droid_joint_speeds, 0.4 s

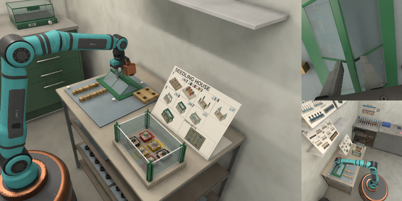R joints 3 12 93 0 74 95, 773 -37 83, 0 0 -100, 99 -14 0, 30. Base. Camera -60 -1062 865, 60 54 -60, 69 -72 4

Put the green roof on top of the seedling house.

[-0.01, 0.00, 0.00, 0.00, 0.00, 0.01, 1.00, 0.000, 0.000, 0.000]
